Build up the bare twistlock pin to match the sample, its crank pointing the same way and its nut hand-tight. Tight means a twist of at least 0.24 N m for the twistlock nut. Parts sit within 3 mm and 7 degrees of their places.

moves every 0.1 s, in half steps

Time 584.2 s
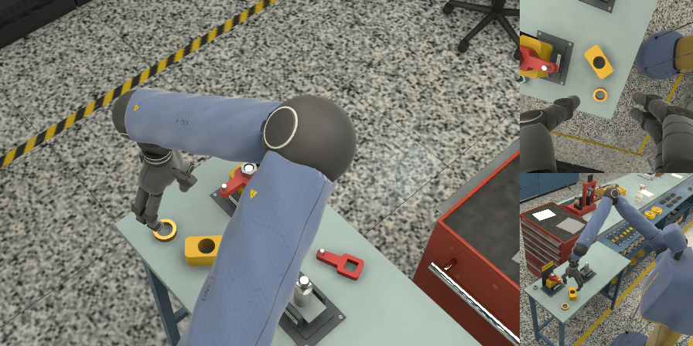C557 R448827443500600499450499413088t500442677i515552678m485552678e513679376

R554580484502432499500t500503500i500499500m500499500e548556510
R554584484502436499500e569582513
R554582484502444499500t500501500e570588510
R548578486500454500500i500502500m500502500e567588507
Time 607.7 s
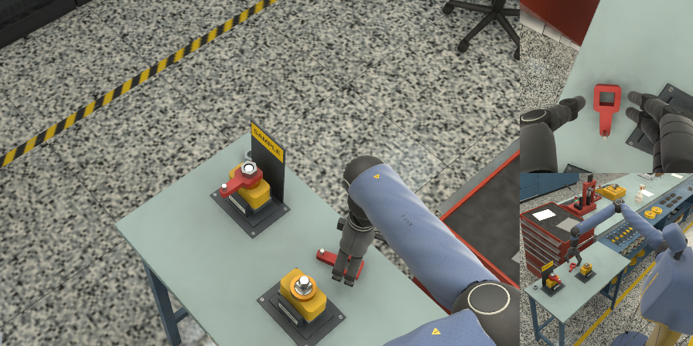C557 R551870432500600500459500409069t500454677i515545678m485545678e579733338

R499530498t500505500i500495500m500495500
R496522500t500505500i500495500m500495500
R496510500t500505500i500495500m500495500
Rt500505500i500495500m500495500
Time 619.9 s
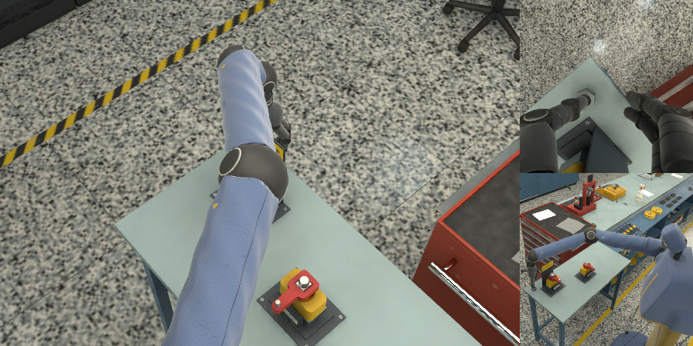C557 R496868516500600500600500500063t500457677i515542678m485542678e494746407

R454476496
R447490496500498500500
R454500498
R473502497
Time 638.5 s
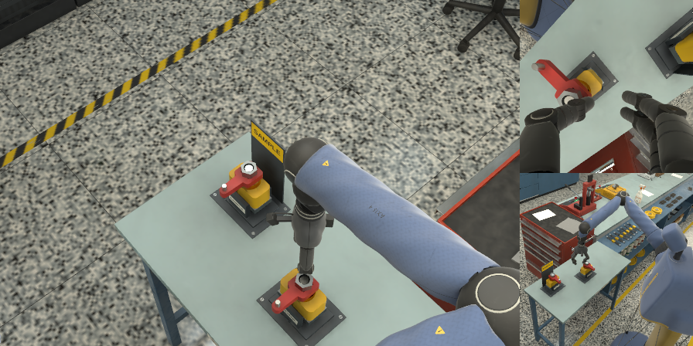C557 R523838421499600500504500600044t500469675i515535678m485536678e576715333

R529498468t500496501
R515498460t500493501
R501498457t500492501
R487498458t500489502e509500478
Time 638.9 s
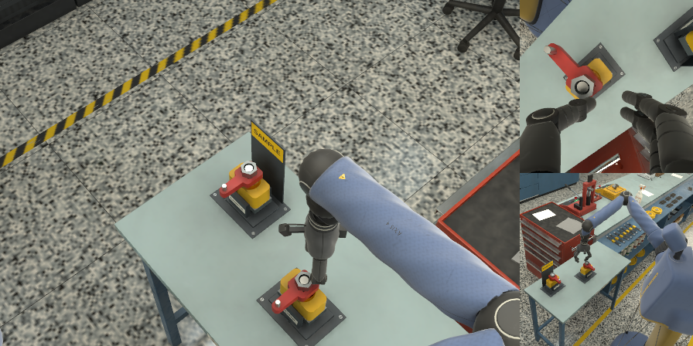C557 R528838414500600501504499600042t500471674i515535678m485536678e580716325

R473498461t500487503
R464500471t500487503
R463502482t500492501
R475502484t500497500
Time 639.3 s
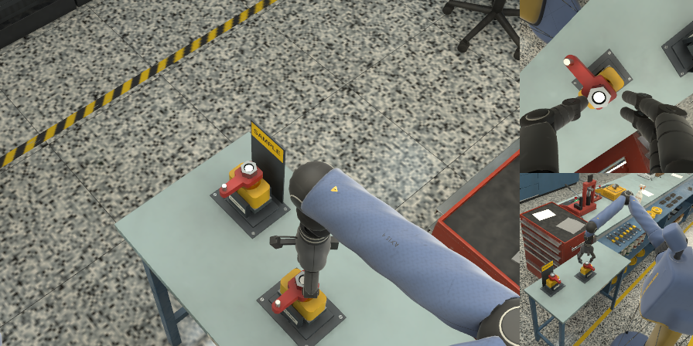C557 R522838408500600501503499600057t500457677i515535678m485536678e581715324

R485502478t500501500
R493502481t500505500
R497498491t500506499
hold
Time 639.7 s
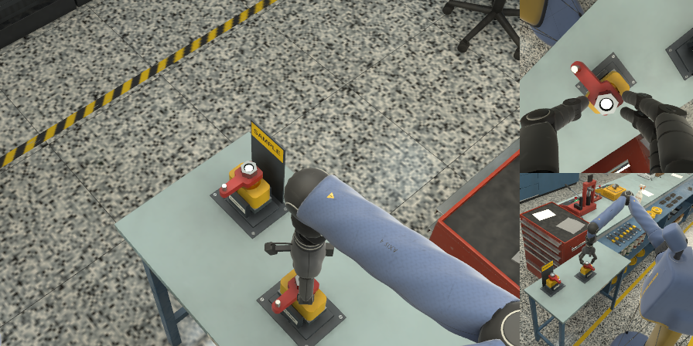C557 R521839405500600501503499600053t500460677i515535678m485536678e581716322

hold
R497498499500462500500e498496501
R497500499499422498500
R497500499500406500500e496492501
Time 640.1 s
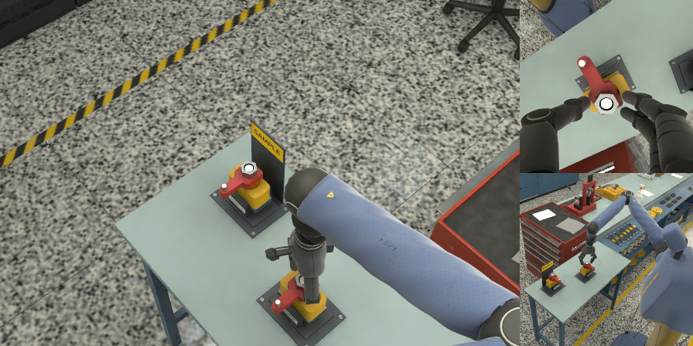C557 R521839405500600500476500597051t500462676i515535678m485536678e581714323

R497500499500404500500
R497496499500406500500e497490499
R497496499499406498500
R496496501500404500500e496488501
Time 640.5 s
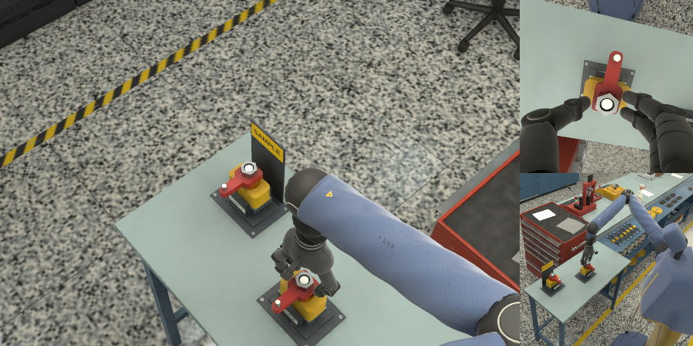C557 R521839405500600500418500558051t500462676i515535678m485536678e580712324

R496498501500402500500
R497498499500400500500e494488502
R497498499502404499500
R497496499502430499500
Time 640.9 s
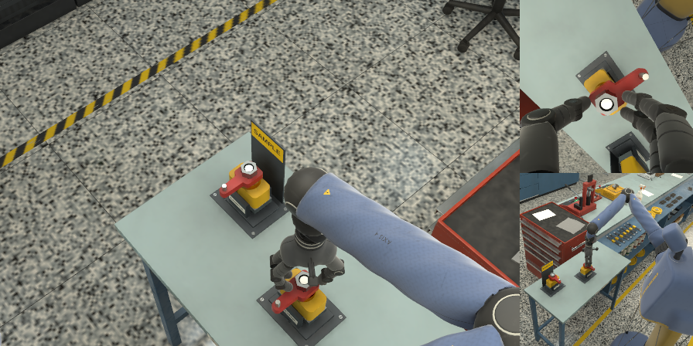C557 R521839405499600500401499489051t500462676i515535678m485536678e578709324

R497496499500470500500
hold
hold
Rt500501500i500498500m500499500
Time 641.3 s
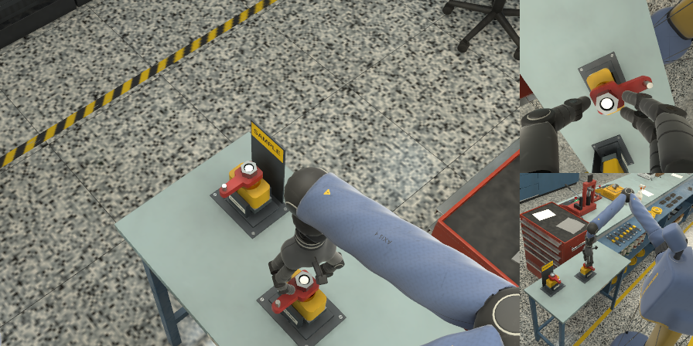C557 R521839405499600500403499476051t500462676i515535678m485536678e578709324

Rt500504500i500495500m500495500
hold
Rt500504500i500495500
R497498499t500504500i500495500m500496500
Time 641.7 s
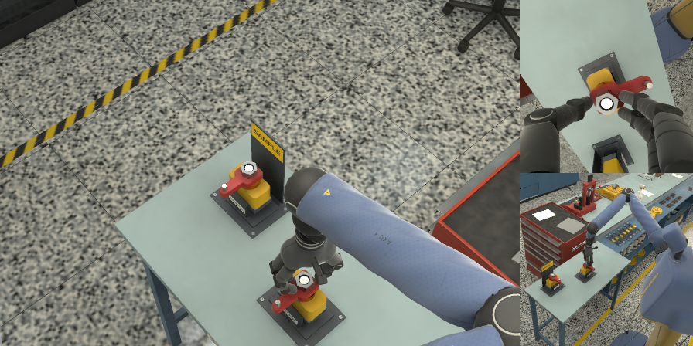C557 R521839405499600500403499476042t500466676i515530678m485531678e578709324

Rt500504500i500495500m500496500
Rt500504500i500495500m500496500
Rt500504500i500495500m500496500
Rt500504500i500500499m500496500
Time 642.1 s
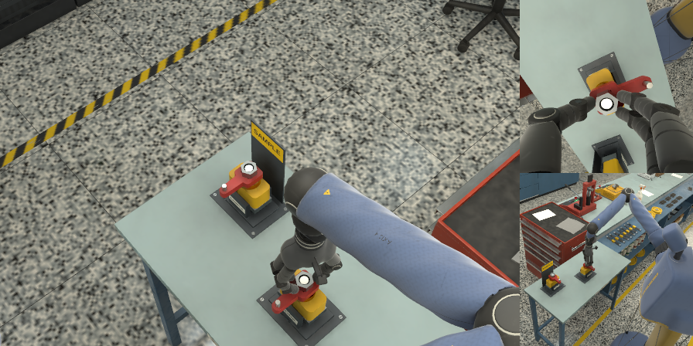C557 R521839405499600500403499476034t500471676i515527679m485527678e578709324

Rt500504500m500496500
Rt500501500i500497499m500499500
Rt500508497i500490498m500494498
Rt500514495i500485496m500489496
R497498499499510498500
R497498499499524498500m500489497e501502502
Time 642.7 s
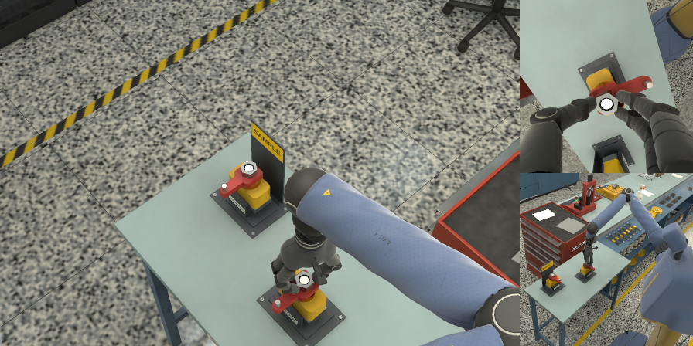C557 R521839405499600499402499479030t500473676i515525678m485525677e578709324

R497498499500530500500t500513496i500487497
R497498499500528500500t500514496
R497498499500526500500t500515495m500489497
R497498499502526499500t500516495i500486496
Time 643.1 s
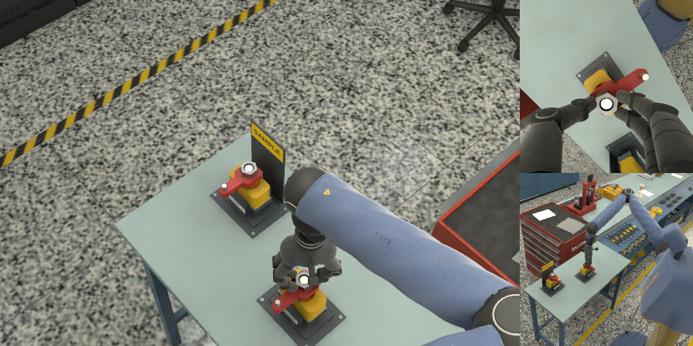C557 R521839405499600499400499499029t500473676i515525678m485524677e578710324

R497498499502526499500t500517494i500485495m500487496
R497498499500526500500t500520492i500483494m500485495e502504499
R497498499500526500500
R497498499499526498500
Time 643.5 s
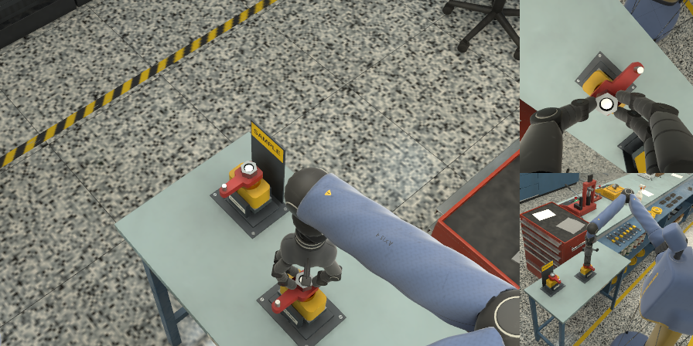C557 R521839405499600500401499516029t500473676i515525678m485524677e579710324

R497498497499526498500
R497498497500528500500
R497498497500522500500
R497498497500514500500
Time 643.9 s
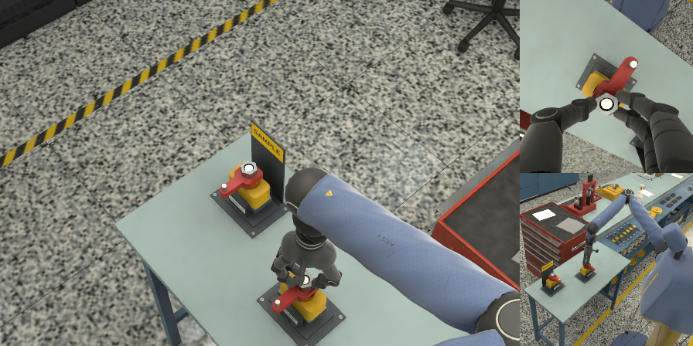C557 R521839405499600500407499535028t500474676i515525678m485522677e579711324

R497498497500510500500
R497498497500510500500t500519493m500489497
R496498495499510498500
R494498496499510498500
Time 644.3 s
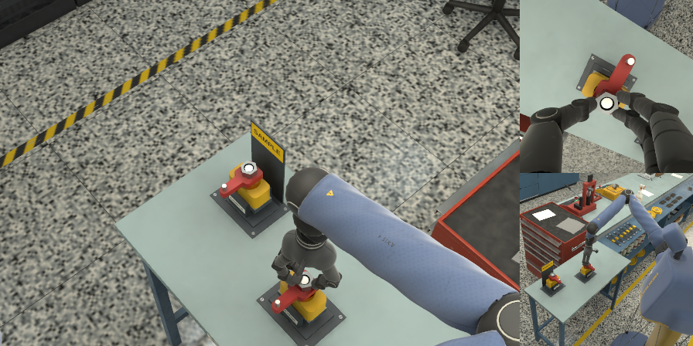C557 R521839405499600500409499542026t500474675i515525678m485521677e580712324

R494498496500514500500e500500500
R494498496500520500500
R493498494500520500500
R493498494500516500500
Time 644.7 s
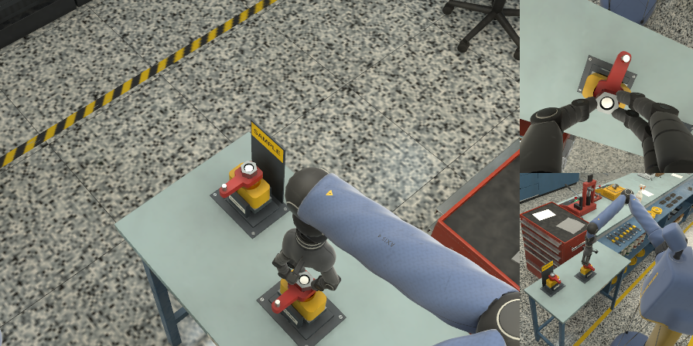C557 R521839405499600500415499552026t500474675i515524678m485520677e580712323

R493498494500512500500
R494498496500510500500
R492498496498510501500
R492498496498510501500
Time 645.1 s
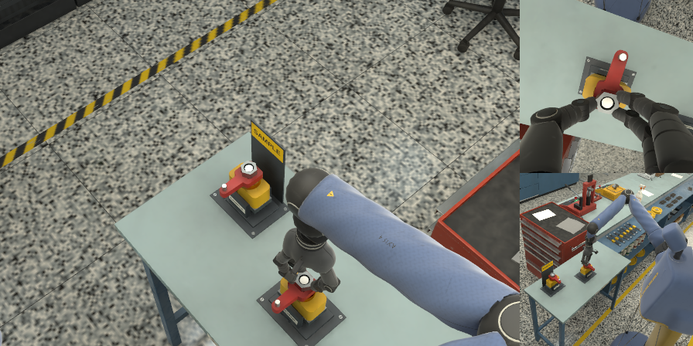C557 R521839405499600500419499558026t500474675i515524678m485520677e580712323

R492498495500510500500
R492498495500510500500
R497496499500496500500
hold
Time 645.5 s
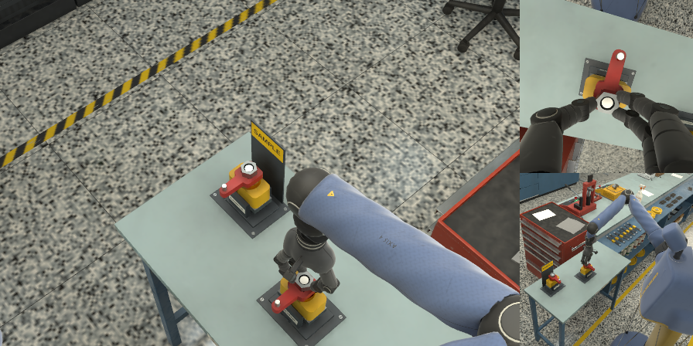C557 R522839405499600500420499560026t500474675i515525678m485520677e580713323

hold
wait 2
Rt500509497i500491498m500495498
Rt500499500i500499500m500499500
R496494500t500498500i500501500m500502500
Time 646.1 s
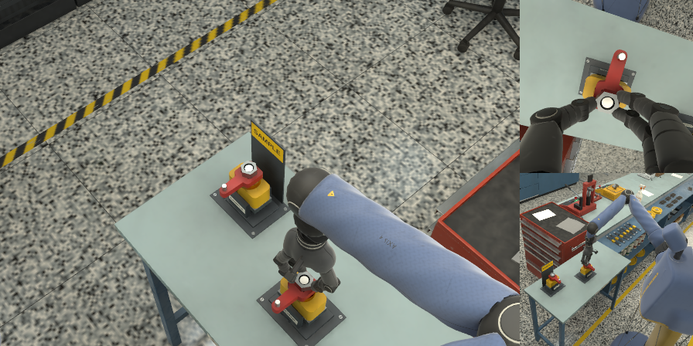C557 R522839405499600500419499559028t500473676i515526678m485521677e580713323

R496490500t500498500i500503500m500503500
R497472497t500497500i500504500m500504500
R497452497t500492500i500508500m500511500
R497428499t500483501i500515500m500519501e492464484
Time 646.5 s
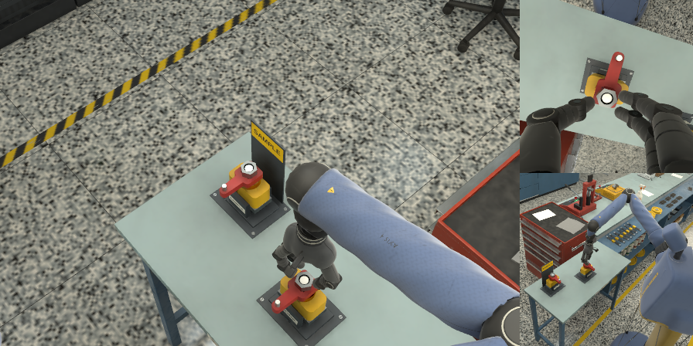C557 R521832405499600500419499559040t500467676i515531678m485528677e580710321

R497412499t500477501i500522500m500526501
R496404501t500478501i500522500m500525501
R497410499t500486500
R498428501497500499500e489466489
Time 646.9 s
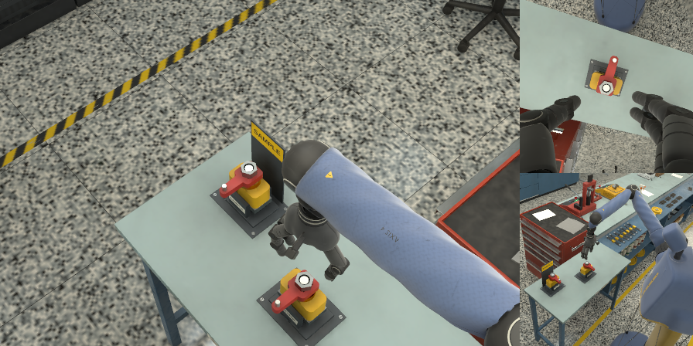C557 R521813405499600501419499559088t500444677i515554678m485554679e578701316

R498448501e489472493
R496472500
hold
R497498499
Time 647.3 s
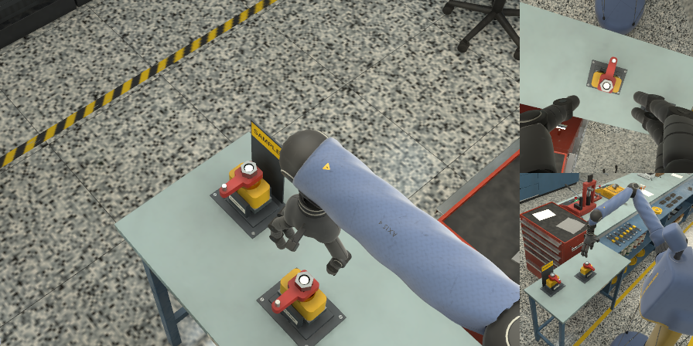C557 R521809405500600500419500559091t500443677i515555678m485556678e577697315

hold
hold
hold
hold
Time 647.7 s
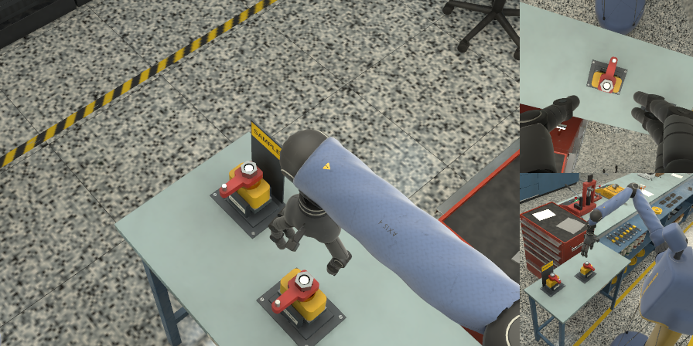C557 R521809405500600500419500559091t500443677i515555678m485556678e577697316

hold
hold
hold
hold
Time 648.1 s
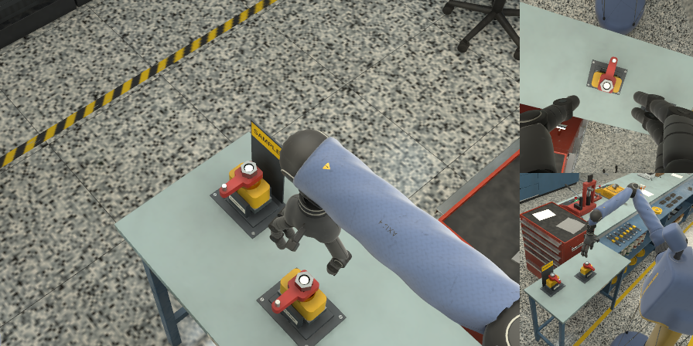C557 R522809405500600500419500559091t500443677i515555678m485556678e576697316

done
